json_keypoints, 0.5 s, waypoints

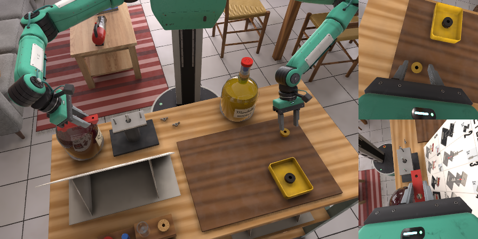R 657 -377 271, -12 46 -88, 96 27 0, 26. L 580 393 82, 49 14 -86, 27 -96 -1, 54. Base. Camera 1185 -40 975, -59 -2 -81, 2 100 -4
{"right": {"points": [671.9, -432.4, 376.8, 635.0, -383.4, 271.2, 678.9, -371.3, 271.3]}, "left": {"points": [521.2, 375.6, 185.0, 590.3, 357.0, 81.7, 570.2, 428.7, 82.2]}, "base": [0.0, 0.0, 0.000]}

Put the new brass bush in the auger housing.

{"right": {"points": [671.5, -432.4, 378.1, 647.0, -380.1, 272.4, 666.4, -374.8, 272.4]}, "left": {"points": [517.6, 374.3, 136.6, 586.6, 355.7, 33.3, 566.6, 427.4, 33.8]}}
